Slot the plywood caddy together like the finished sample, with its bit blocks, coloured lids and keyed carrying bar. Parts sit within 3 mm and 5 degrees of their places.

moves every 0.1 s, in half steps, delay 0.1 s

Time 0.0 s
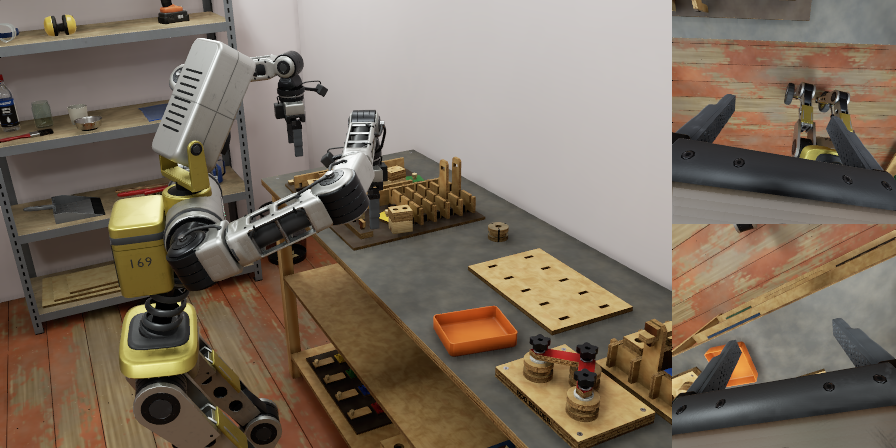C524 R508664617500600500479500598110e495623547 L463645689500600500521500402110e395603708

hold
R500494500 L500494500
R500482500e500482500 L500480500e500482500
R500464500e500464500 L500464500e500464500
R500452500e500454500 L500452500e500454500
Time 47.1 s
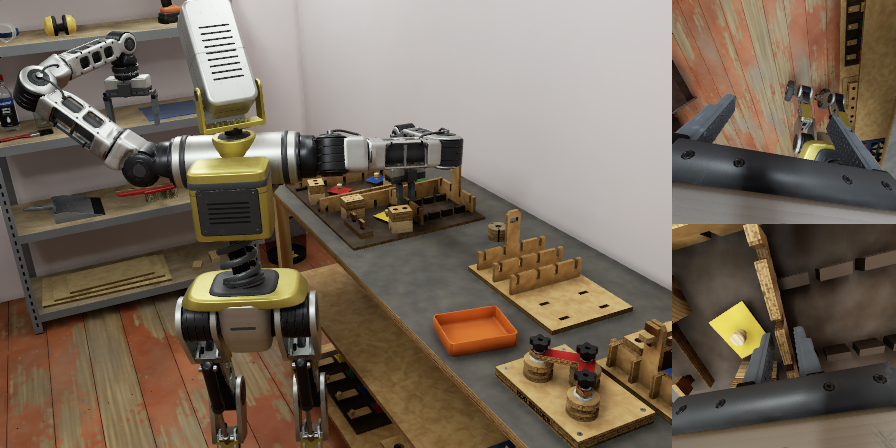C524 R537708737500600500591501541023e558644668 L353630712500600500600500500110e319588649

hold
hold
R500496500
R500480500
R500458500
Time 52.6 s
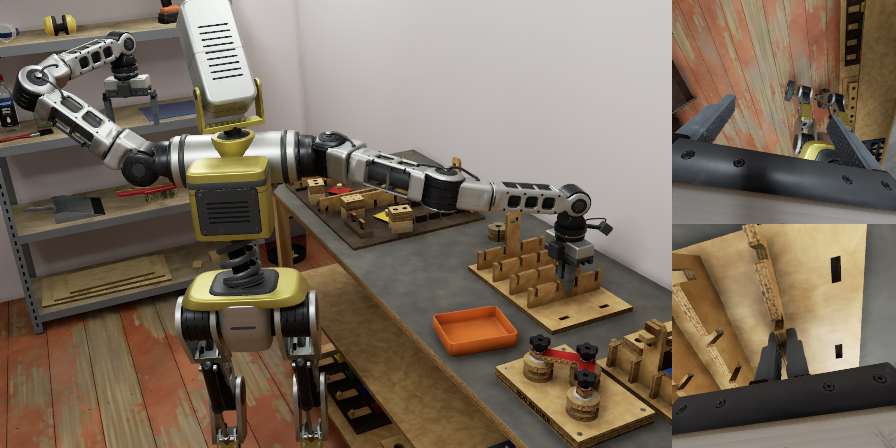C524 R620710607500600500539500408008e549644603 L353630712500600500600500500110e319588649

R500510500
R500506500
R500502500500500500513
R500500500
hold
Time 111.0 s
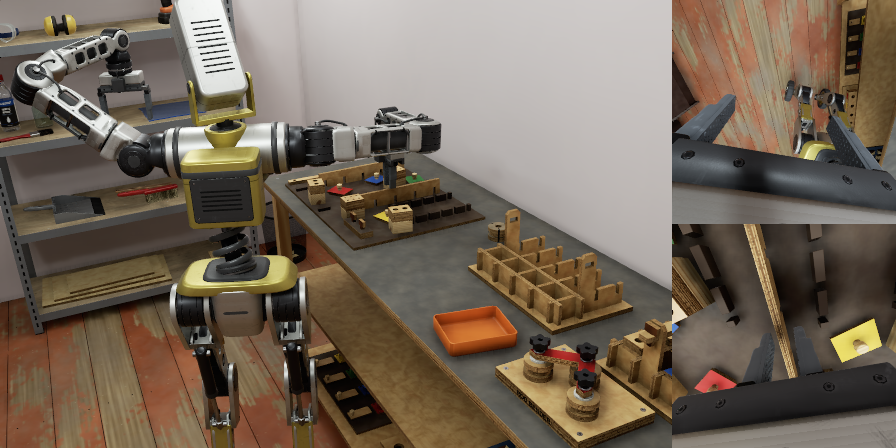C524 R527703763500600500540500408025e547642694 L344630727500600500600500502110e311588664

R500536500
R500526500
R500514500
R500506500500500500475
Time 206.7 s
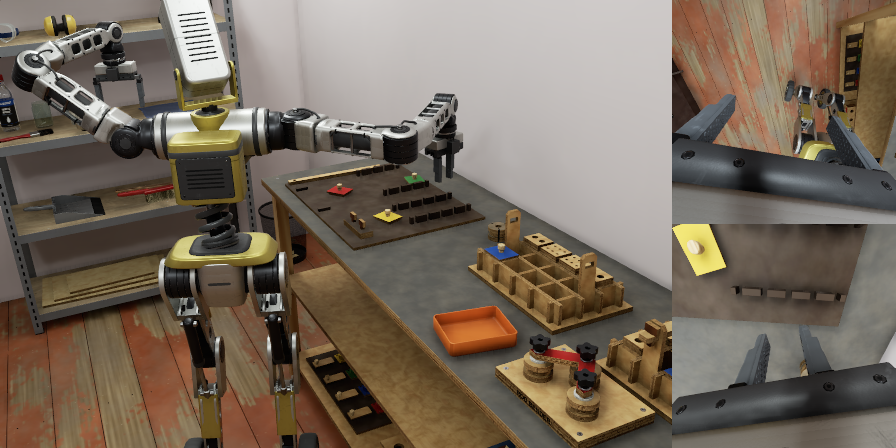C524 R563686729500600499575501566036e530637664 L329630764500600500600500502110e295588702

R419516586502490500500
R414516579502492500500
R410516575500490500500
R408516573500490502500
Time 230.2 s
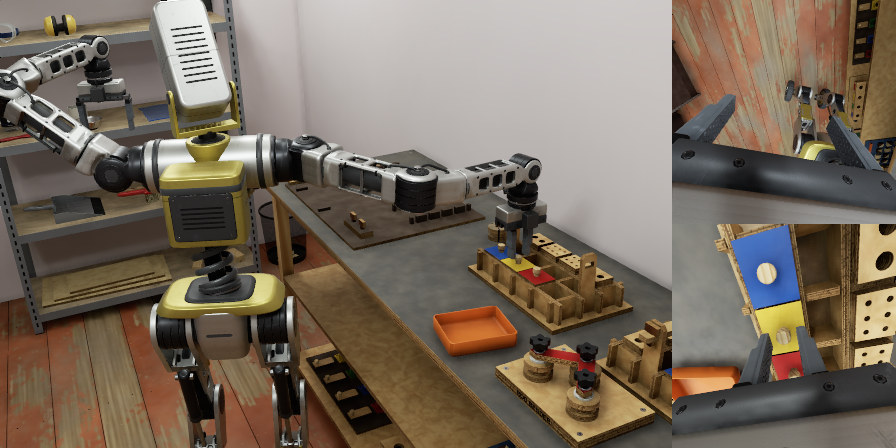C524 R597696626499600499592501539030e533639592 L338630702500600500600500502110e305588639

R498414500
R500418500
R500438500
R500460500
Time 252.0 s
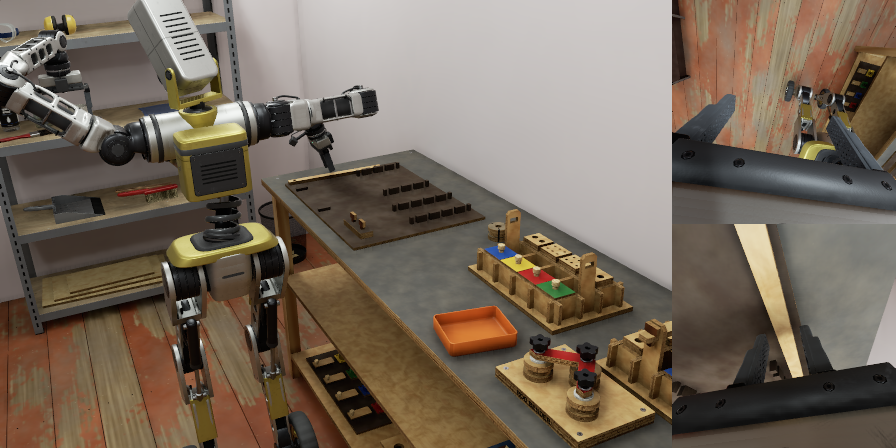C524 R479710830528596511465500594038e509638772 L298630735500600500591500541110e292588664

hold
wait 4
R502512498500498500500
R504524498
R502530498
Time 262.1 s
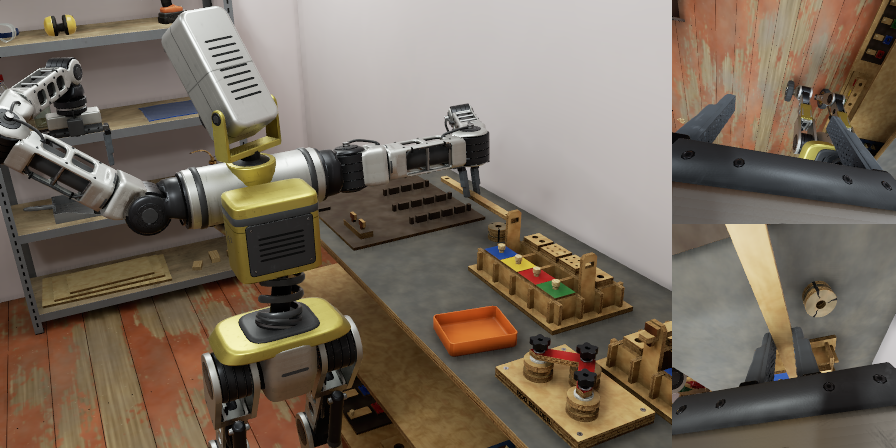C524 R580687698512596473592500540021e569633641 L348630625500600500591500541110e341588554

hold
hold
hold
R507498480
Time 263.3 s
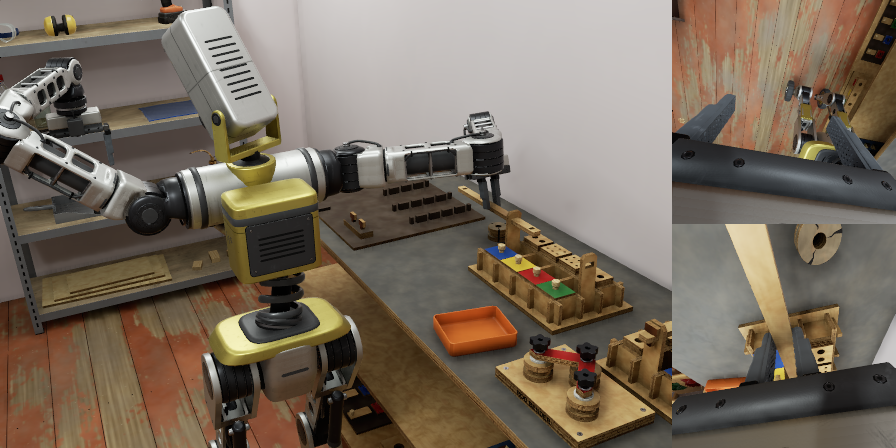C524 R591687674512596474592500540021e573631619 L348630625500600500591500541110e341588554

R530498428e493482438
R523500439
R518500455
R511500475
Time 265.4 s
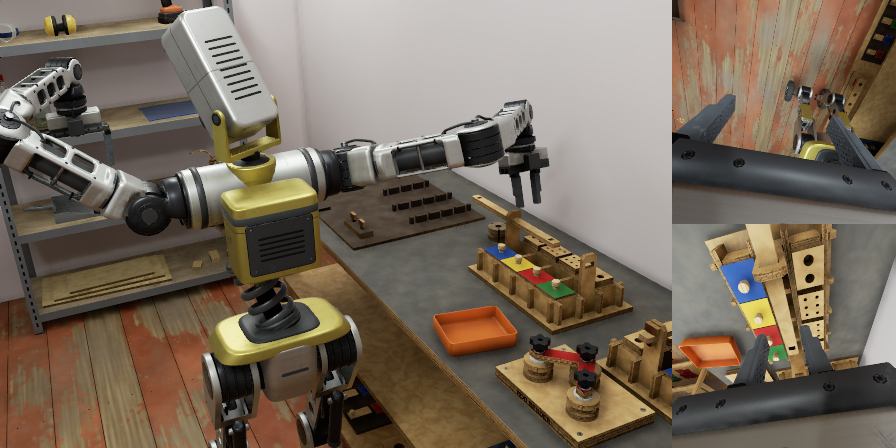C524 R606672639512596474592500540038e565616590 L348630625500600500591500541110e342588554

R518534457
R507532484
R500520498
hold
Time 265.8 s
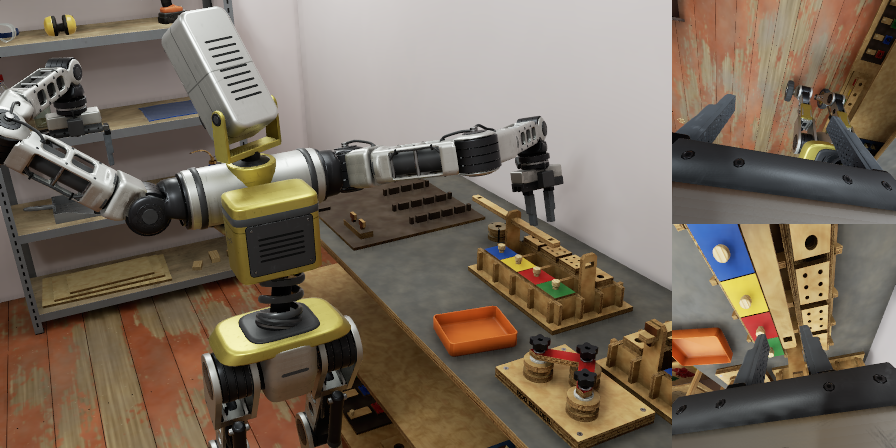C524 R610679629512596473592500540038e563618585 L348630625500600500591500541110e342588554

hold
hold
R502512500500502500500
R502524500
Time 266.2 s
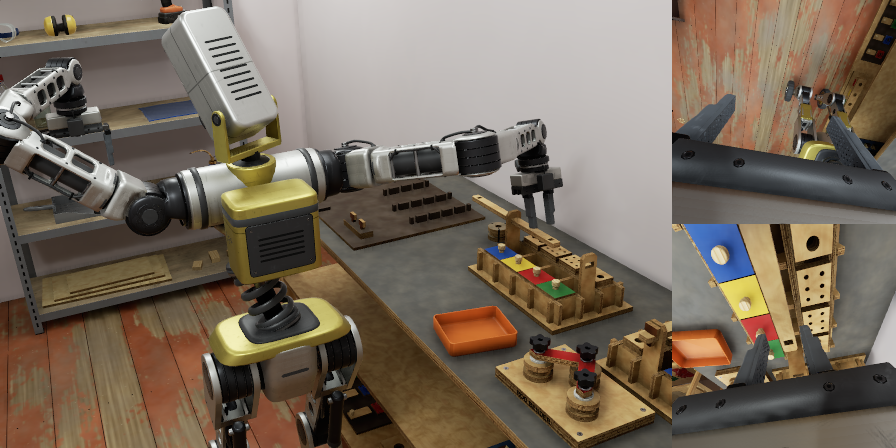C524 R610680629512595473592500540038e563618585 L348630625500600500591500541110e342588554

R500534500
R500534500
R500524500
R500512500
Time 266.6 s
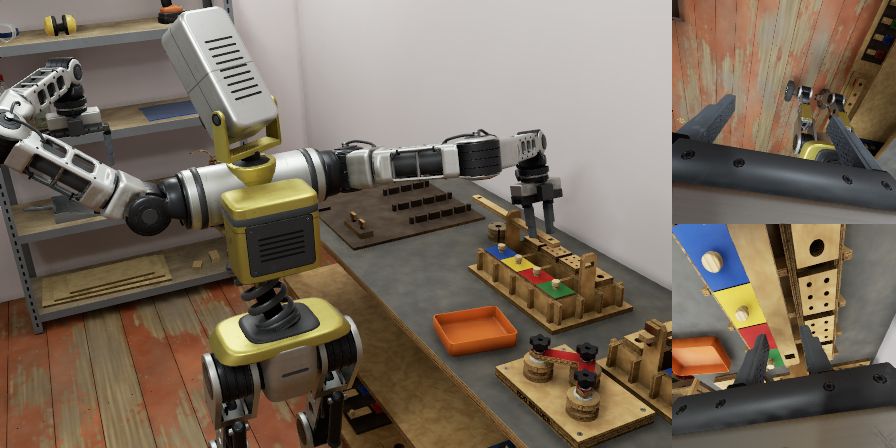C524 R610687629511595473592500539038e564621585 L348630625500600500591500541110e342588554

hold
hold
R500500500500500500462
hold
hold
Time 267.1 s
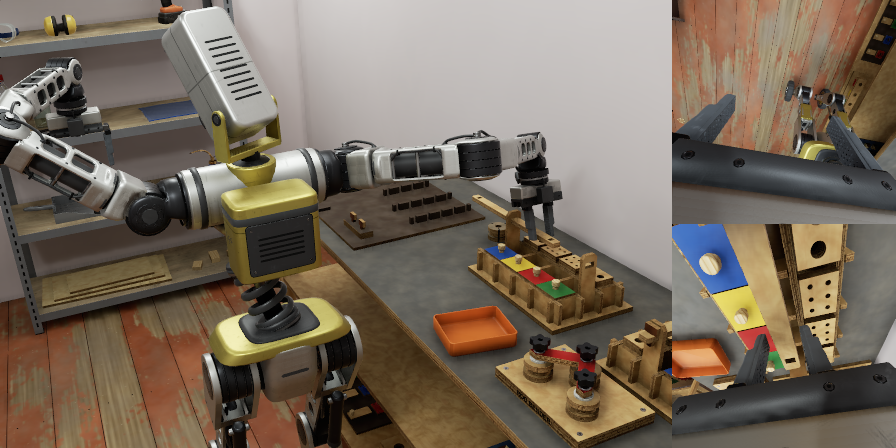C524 R610688629512595473592500539038e564621585 L348630625500600500591500541110e342588554

hold
R502500496
R507498480
R514498463
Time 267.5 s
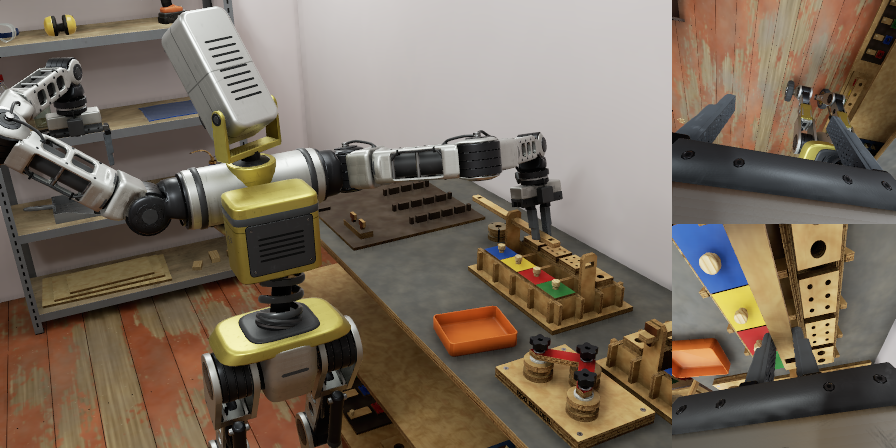C524 R610688629512596473592500539021e564621585 L348630625500600500591500541110e342588554

R518500455500500500500e486444501
R518500457e485410523
R518496459e484416529
R516498461e487440525
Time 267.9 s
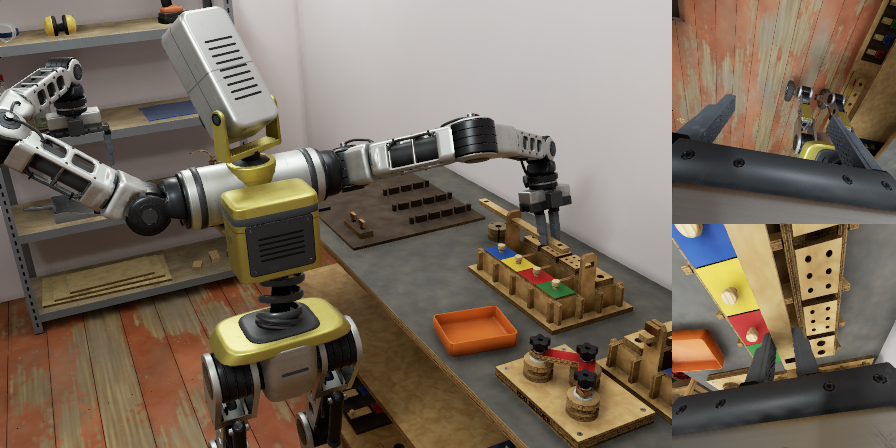C524 R614688621511596473592500539021e562611586 L348630625500600500591500541110e342588554

R518498455e489456521
R525498443e489464519
R527498437e491472516
R521496451e496484508
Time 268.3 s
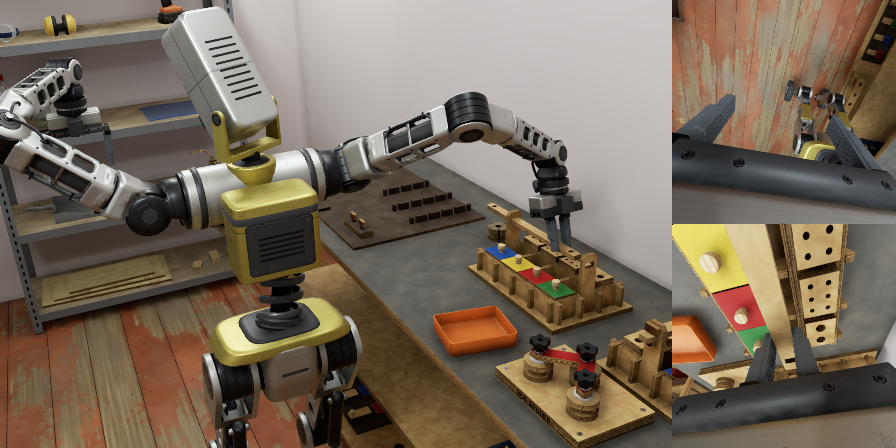C524 R618688611511596473592500539021e559601591 L348630625500600500591500541110e342588554

R514498467e498492502
R509498476e500498500
R509498480
R507498482
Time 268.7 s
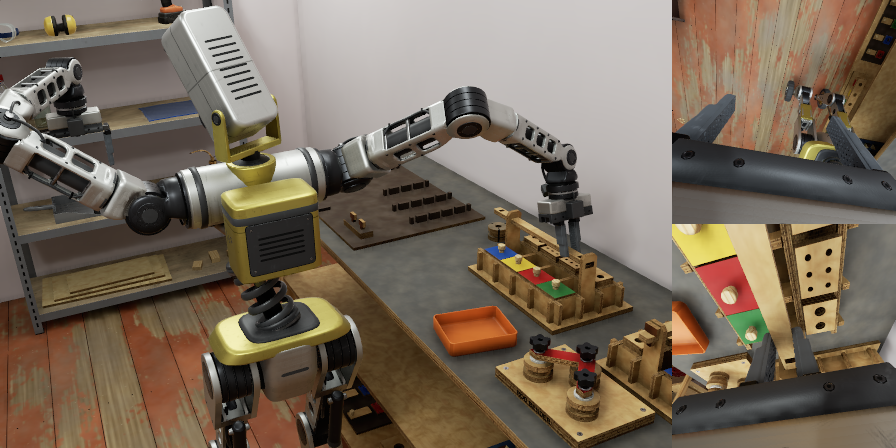C524 R620688605511596473592500539021e558599592 L348630625500600500591500541110e341588554

R507498482e500498502
hold
hold
hold
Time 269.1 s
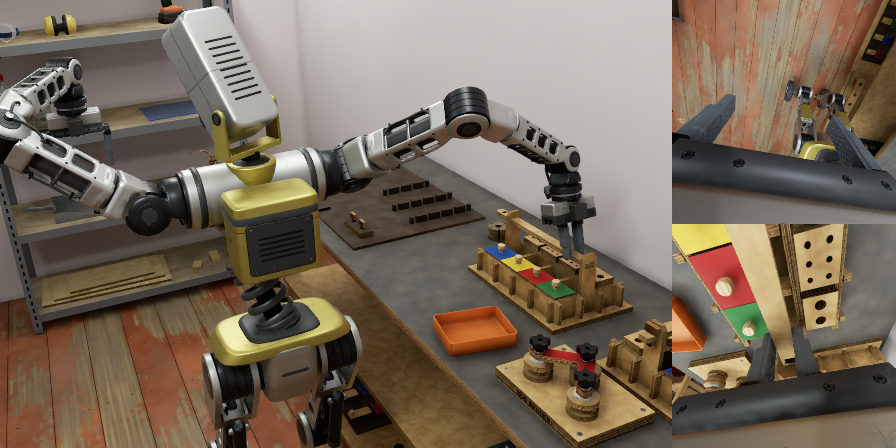C524 R621688603511596473592500539021e558599591 L348630625500600500591500541110e341588554

R507498490
R509498480
R511500475e500500500
R512500473e502498504
R511500477
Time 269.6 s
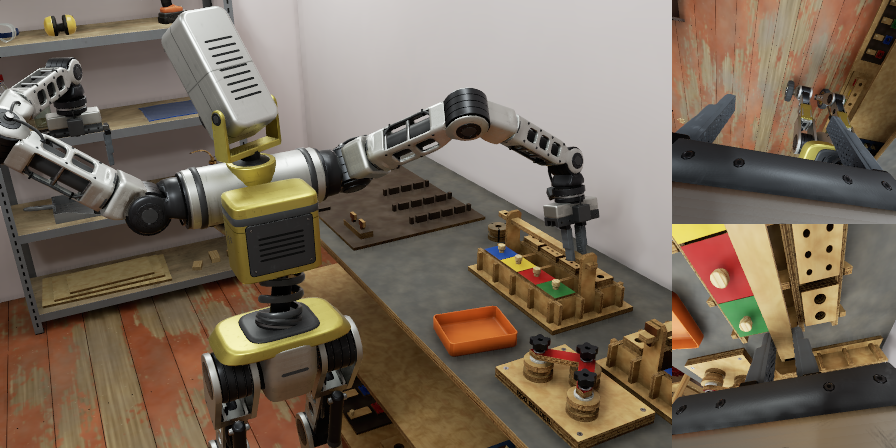C524 R623688600511596473592500540021e558599591 L348630625500600500591500541110e342588554

R509500478
R507500486
hold
hold
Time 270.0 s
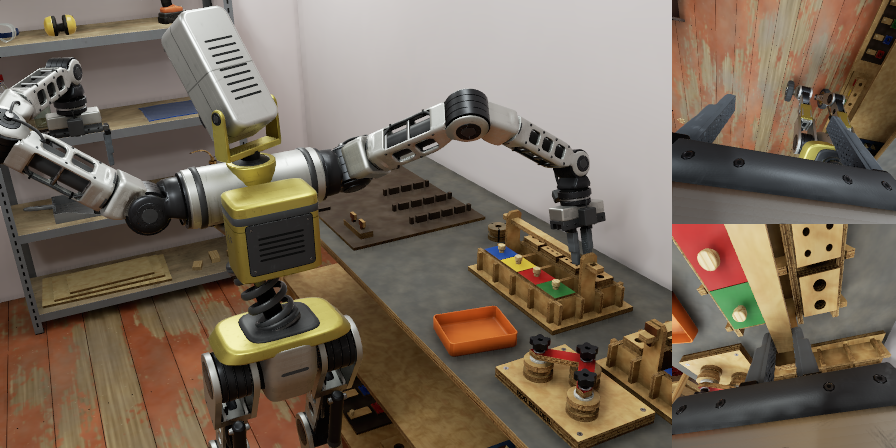C524 R624688596511596473592500539021e559600590 L348630625500600500591500541110e341588554

hold
Re501494510
R500500502
hold
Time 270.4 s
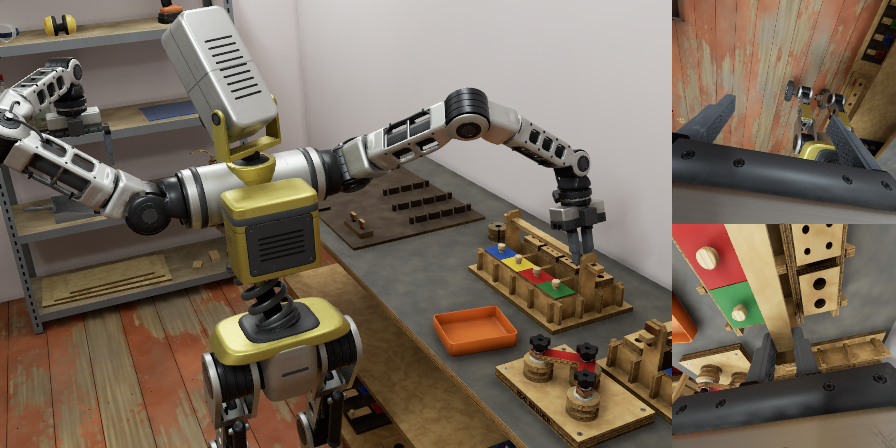C524 R625688596511596473592500539021e559600591 L348630625500600500591500541110e341588554

hold
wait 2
R498500504e501494512
R498500506e501492516
Re501494512
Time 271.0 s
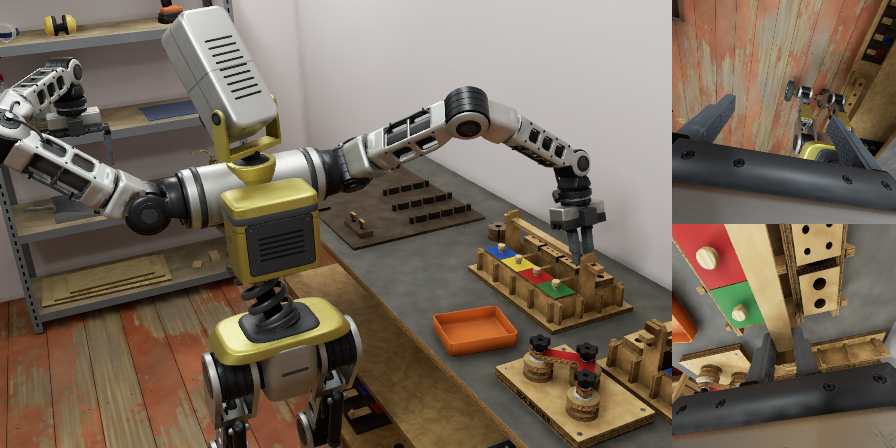C524 R624688596512596473592500539021e559599592 L348630625500600500591500541110e341588554

hold
hold
hold
R500500500
R500500498500500500513e502496508
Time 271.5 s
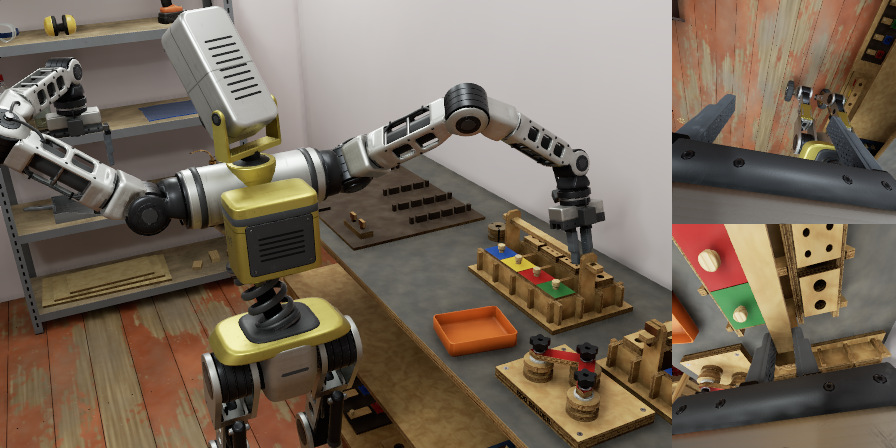C524 R624688596511596473592500539021e559598594 L348630625500600500591500541110e341588554

hold
hold
hold
R500496500
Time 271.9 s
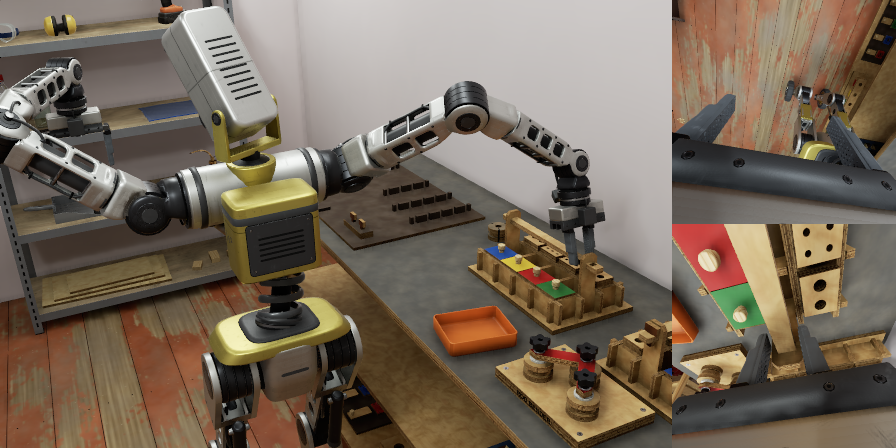C524 R624688596511596473592500539034e559597595 L348630625500600500591500541110e341588554

R500480500e493486510
R500458500e489472519
R500430504500502500500e480456533
R497414514500504500506e475448547
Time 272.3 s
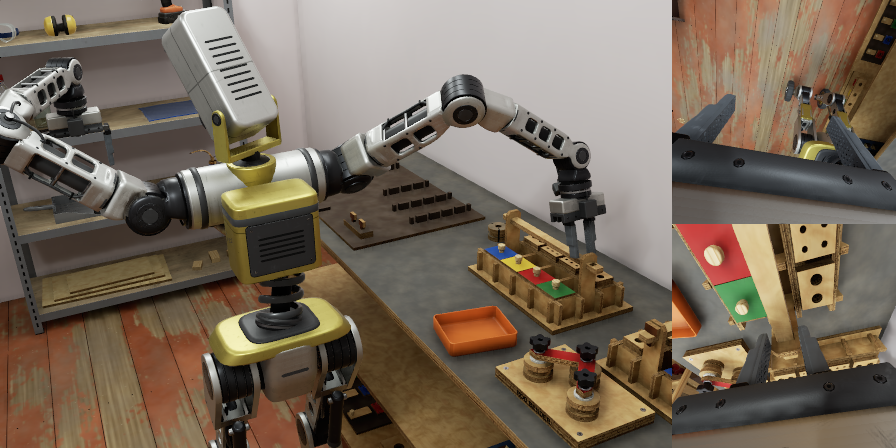C524 R624682596511596473592500539034e557594597 L348630625500600500591500541110e342588554

R489436553502514502500e484456571
R483468591504524502500e496476580
R482496611506530502500e504494572
R480508615506532502500
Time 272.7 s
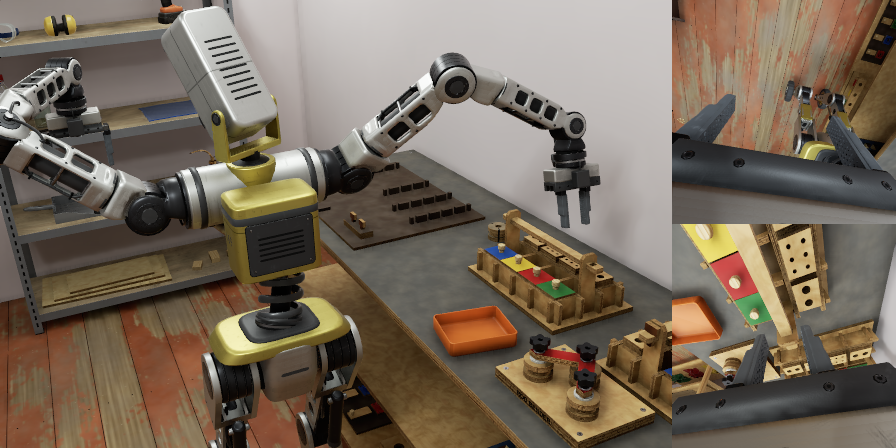C524 R622670610507596473596500527040e554586610 L348630625500600500591500541110e341588554

R480512615506532500500
R480512615506532500500
R480510615508532500500
R478510615508532500500
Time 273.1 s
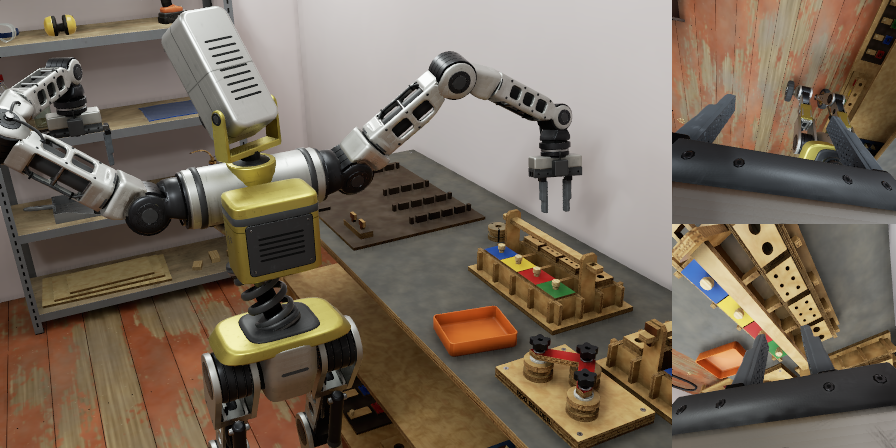C524 R617672634501597477600500503040e555587624 L348630625500600500591500541110e342588554

R472512613508532500500
R466512612506532498500
R454510608506534498500
R444510601508534498500
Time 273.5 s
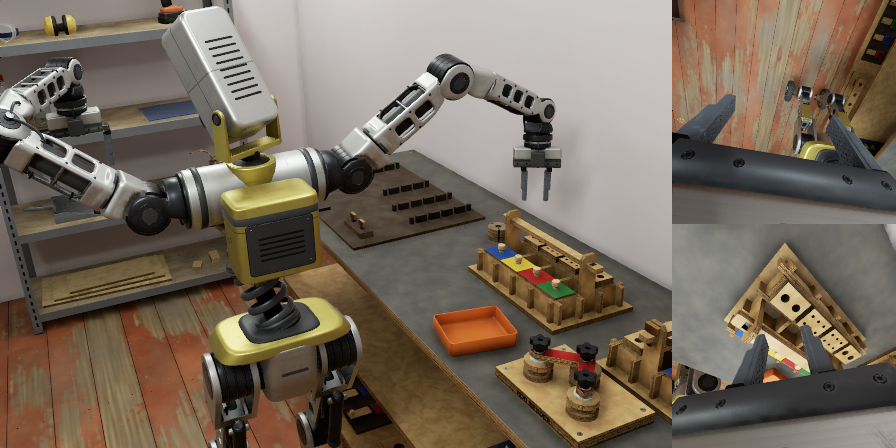C524 R611675659496598482598500479040e556590635 L348630625500600500591500541110e341588554

R431510592508532498500
R421510584506532498500
R410508575506532496500
R402508563506530496500
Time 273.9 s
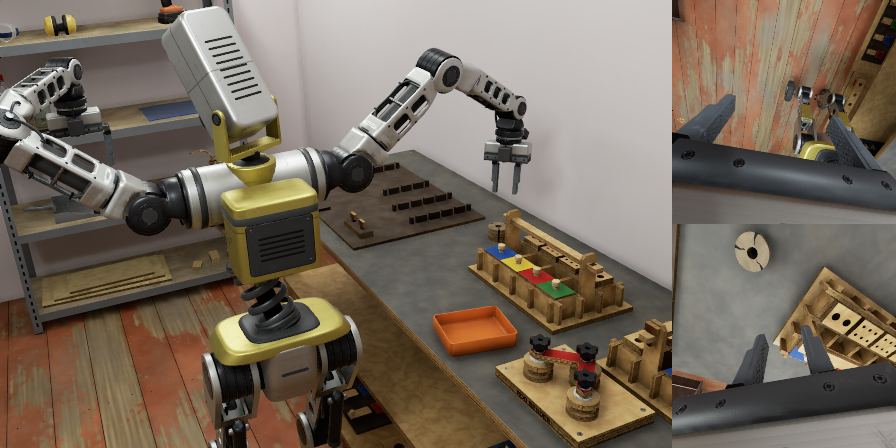C524 R595677678494599487590500456040e551589644 L348630625500600500591500541110e342588554

R397508552506528498500
R393508544504526498500
R392508538504524498500e460470504
R390508534504524498500e476476491
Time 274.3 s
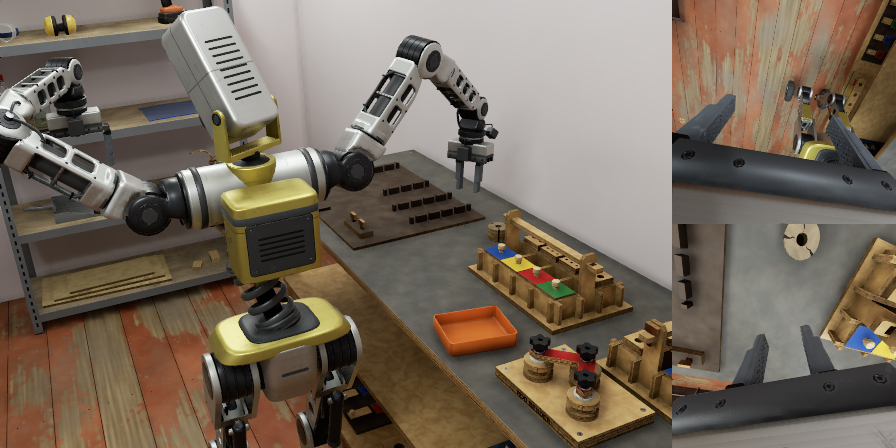C524 R575679688494599492581500441040e540581649 L348630625500600500591500541110e342588554

R390506534504524498500e483482489
R390506534504524498500e482488497
R390508534502524498500e484492505
R390508534502524496500e483496513
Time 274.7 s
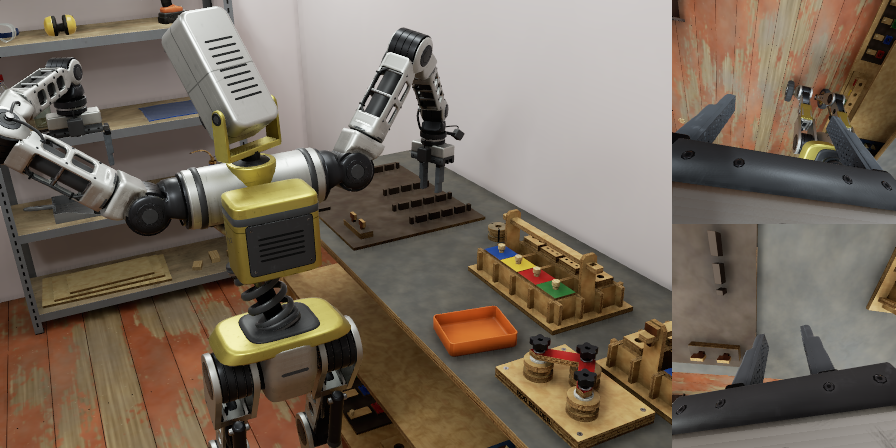C524 R549681696495600496568500427040e535577648 L348630625500600500591500541110e342588554

R392508534504526496500e479498519
R392506534504526498500e477500525
R390506534502524498500e478506531
R392512534502524496500e480512537
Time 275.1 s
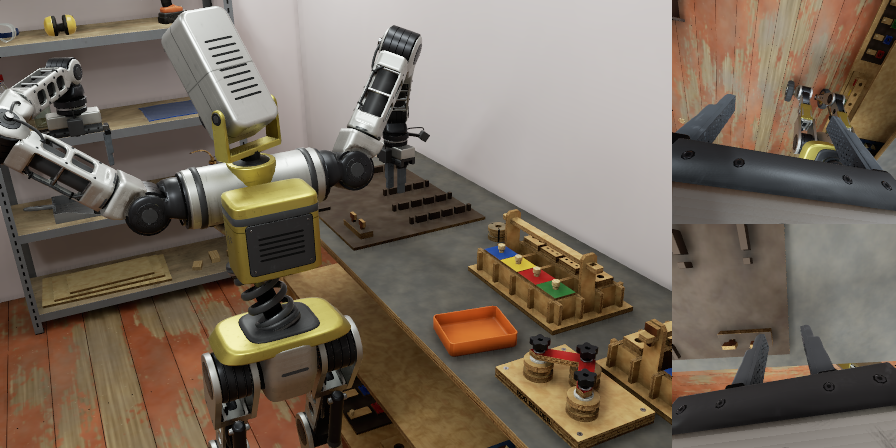C524 R528682702498600498555500417040e530577652 L348630625500600500591500541110e342588554

R406528529502522496500e481522547
R423546524502518498500e485532553
R455566516502512500500e501546552
R486576505e516552545
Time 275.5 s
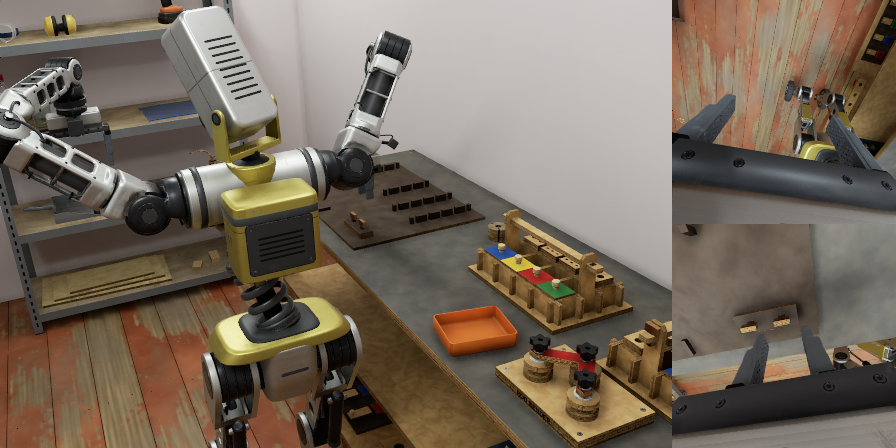C524 R506689709501600500542500409040e525581662 L348630625500600500591500541110e341588554

R500566500e520546533
R500546500e519536521
R500524500
hold
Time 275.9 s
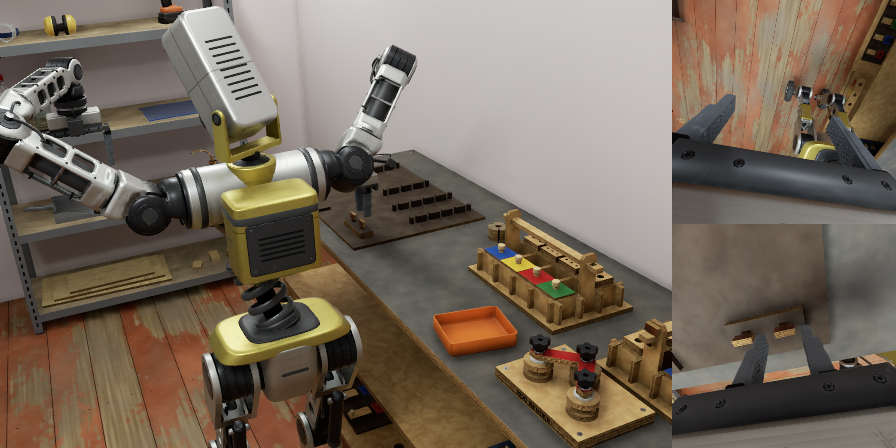C524 R505702709500600500540500409040e528591669 L348630625500600500591500541110e341588554

hold
hold
R502510500
R502522500500498500500e509518511
R502532500e517530513
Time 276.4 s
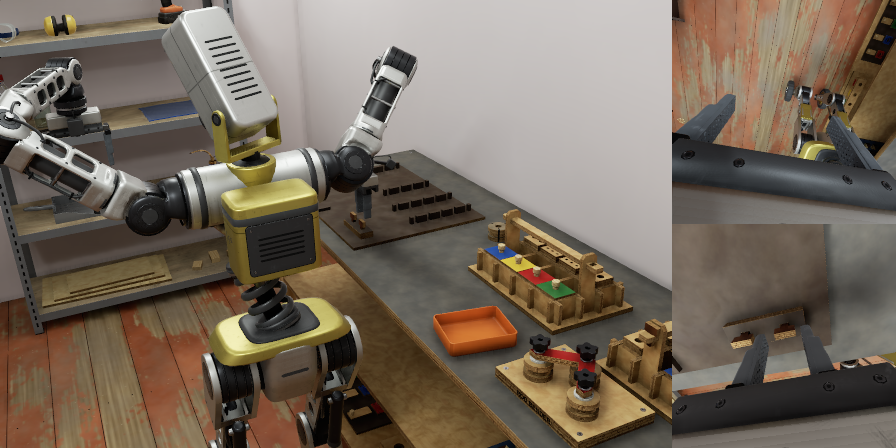C524 R506703709500600500540500409040e529592670 L348630625500600500591500541110e342588554

R502534500e515532513
R500524500e512524509
R498510500500500500460e512514503
R500502500e508506500
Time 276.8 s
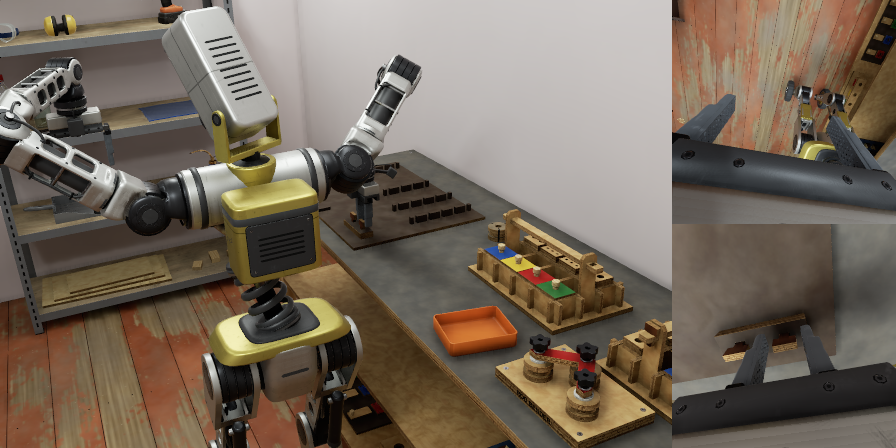C524 R506709709500600500541500409040e532598673 L348630625500600500591500541110e342588554

Re502502500
hold
R500498500
R500482500
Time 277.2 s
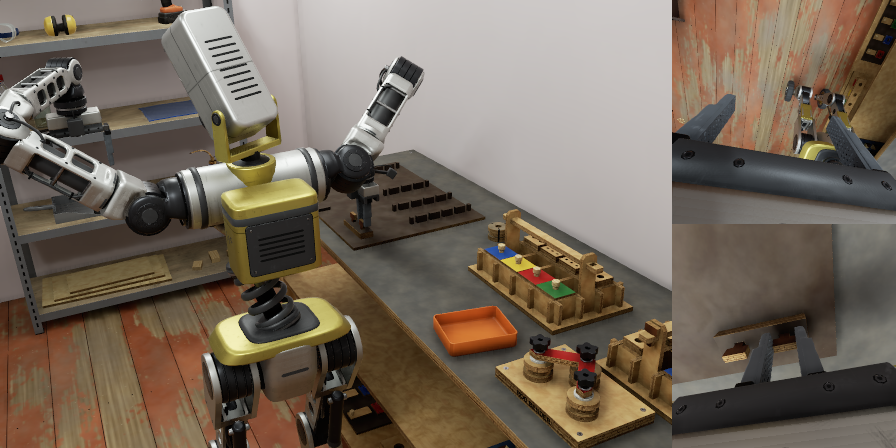C524 R506709709500600500541500409027e533598673 L348630625500600500591500541110e341588554

R500460500
R500428500
R502404498
R508392496500502500500
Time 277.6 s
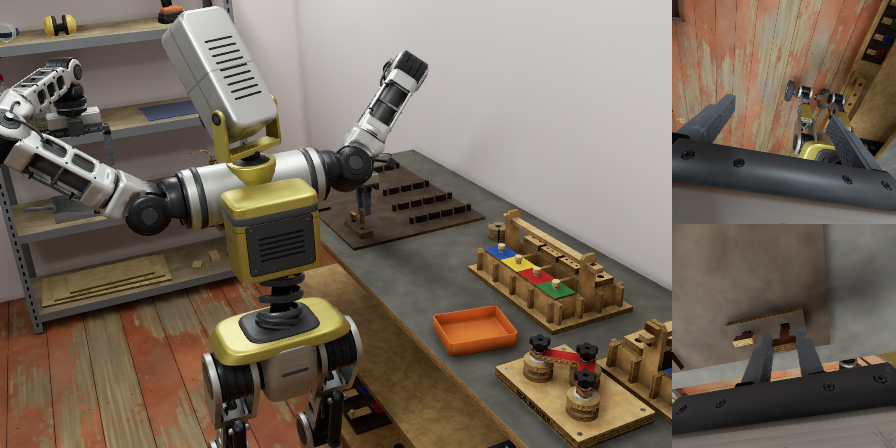C524 R506698709500600500541500409027e535594668 L348630625500600500591500541110e341588554

R523390491498504500500e540470432
R545402482498510500500e556488425
R570422474498516500500
R592450465500520500500
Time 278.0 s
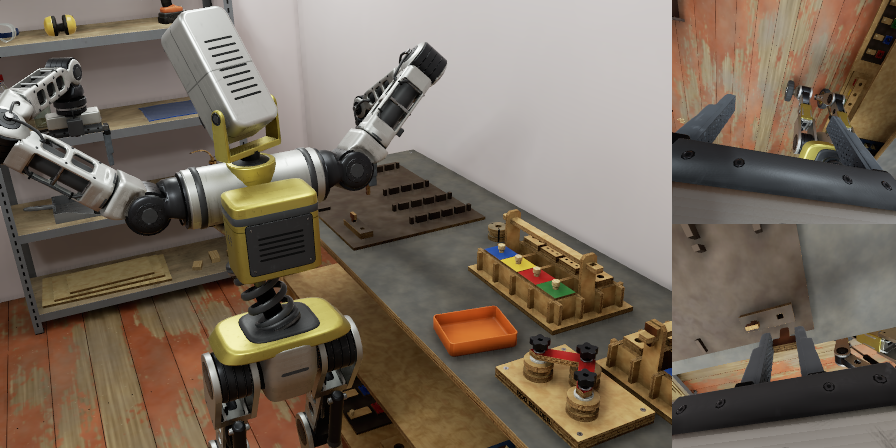C524 R513676707500600500536500407027e543587653 L348630625500600500591500541110e341588554

R604474462500522500500
R610490458498522498500
R612496458498522498500
R612498458500524498500
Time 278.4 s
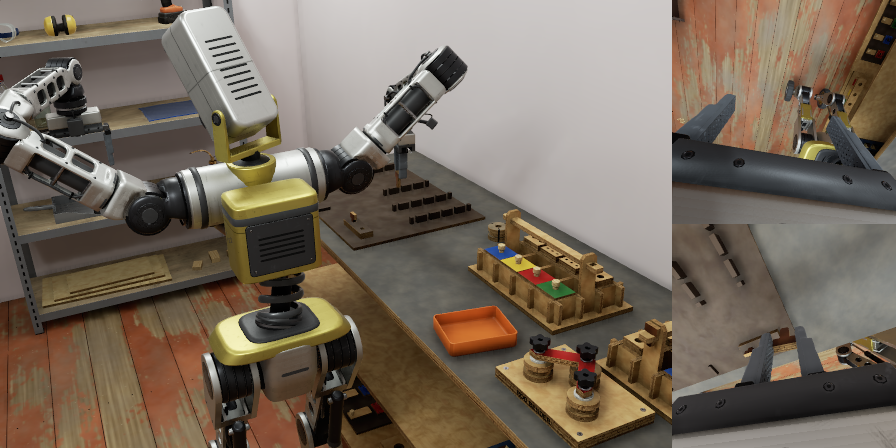C524 R535671698499600500521500402027e552587636 L348630625500600500591500541110e341588554

R612496458500524498500
R612496458500524498500
R614496458498524498500
R612496458498524498500
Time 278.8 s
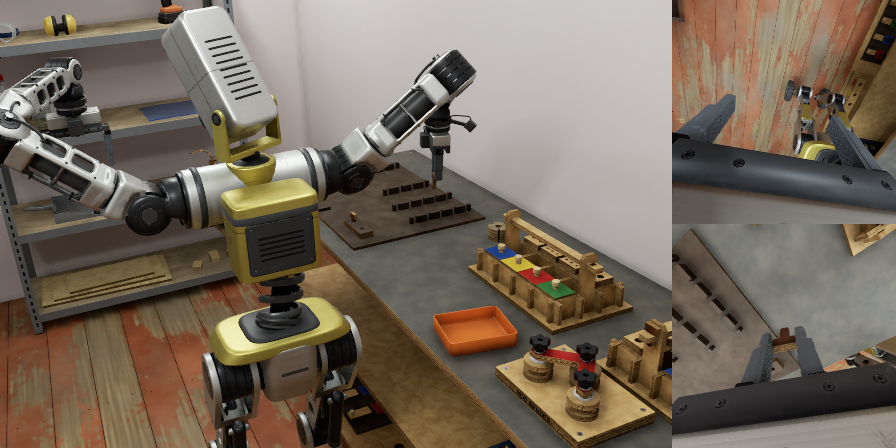C524 R558670689499600500504501400027e555587624 L348630625500600500591500541110e341588554

R610494458500522498500
R610494458500522498500
R611494456500524498500
R607496450500526500500
